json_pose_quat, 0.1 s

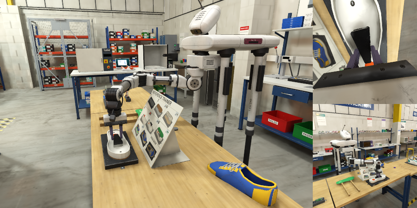R 798 218 73, -1 0 -100, 100 -2 -1, 34. Base. Camera 901 1154 513, -31 -91 -28, -94 33 -1
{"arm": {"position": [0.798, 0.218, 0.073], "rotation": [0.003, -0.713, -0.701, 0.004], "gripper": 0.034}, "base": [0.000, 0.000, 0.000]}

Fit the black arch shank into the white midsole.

{"arm": {"position": [0.799, 0.219, 0.071], "rotation": [0.003, -0.713, -0.701, 0.003], "gripper": 0.026}}
